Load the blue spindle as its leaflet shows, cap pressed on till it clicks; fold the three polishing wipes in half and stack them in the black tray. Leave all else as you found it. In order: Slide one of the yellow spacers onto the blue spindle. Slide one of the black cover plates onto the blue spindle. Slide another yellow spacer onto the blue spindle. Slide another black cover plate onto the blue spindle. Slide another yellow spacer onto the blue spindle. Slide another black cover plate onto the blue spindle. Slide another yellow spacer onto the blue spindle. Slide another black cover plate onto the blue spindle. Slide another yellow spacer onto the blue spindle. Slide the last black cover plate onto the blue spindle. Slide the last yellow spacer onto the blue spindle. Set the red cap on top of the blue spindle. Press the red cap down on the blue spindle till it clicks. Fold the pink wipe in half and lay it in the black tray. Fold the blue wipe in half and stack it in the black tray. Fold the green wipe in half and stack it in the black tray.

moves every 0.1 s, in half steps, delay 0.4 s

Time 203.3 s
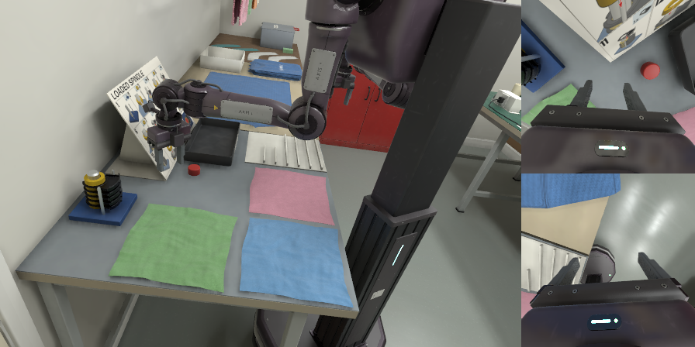C533 R596618573500600500591500541110e624573495 L452635449500600500571500570058e541577431

L513544518502508499500
L505540506
L500532500
L500518497
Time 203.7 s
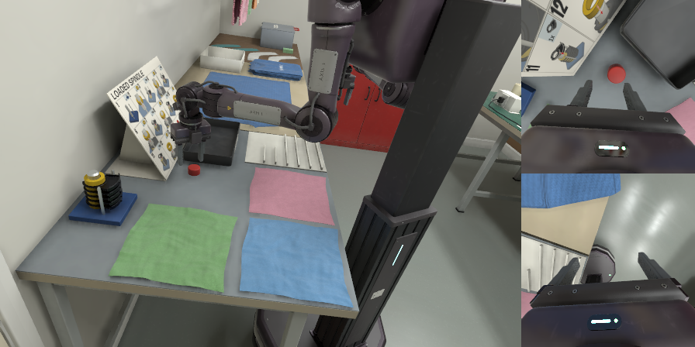C533 R596618573500600500591500541110e624573495 L463640466500600500586500551058e545577429

hold
hold
L502498499500500500460
L502498499500500500460
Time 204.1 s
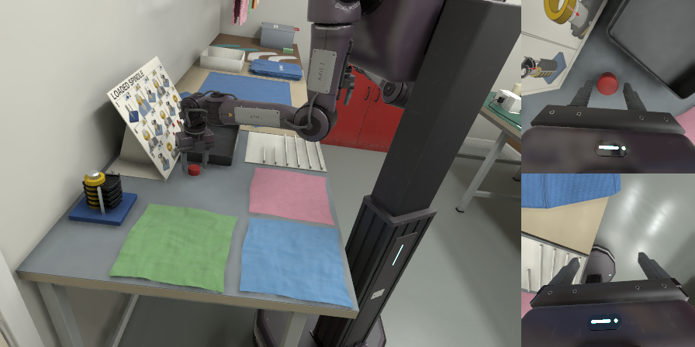C533 R596618573500600500591500541110e624573494 L465649469500600500588500548058e545577430

L502498499500500500460
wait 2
L502498499500500500460
L502498499500500500490
L502498499501500502490
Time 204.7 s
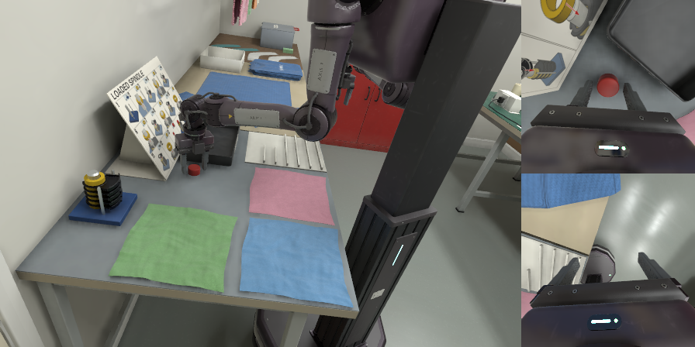C533 R596618573500600500591500541110e624573494 L465650469500600500588500548058e545577430

L502498499501500502490
hold
hold
hold
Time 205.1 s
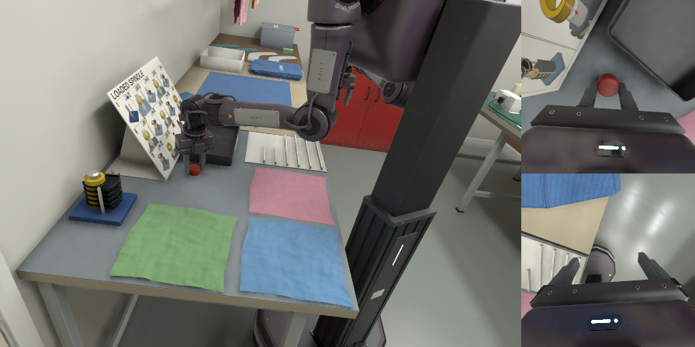C533 R596618573500600500591500541110e624573494 L465650469501600500588499548038e545577430

hold
L502484499
L500468497
L497456492500496500500
L489448481500492500500
L474454457500484500500
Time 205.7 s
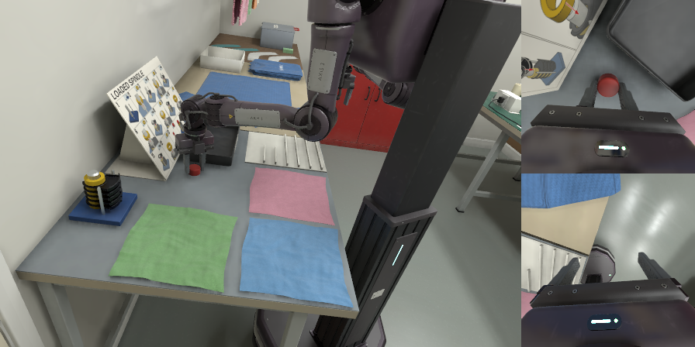C533 R596618573500600500591500541110e624573494 L465650469500600500588500548038e545577430

L459466436501476502500
L449470426504472502500
L445470421504468502500
L445472421502466503500
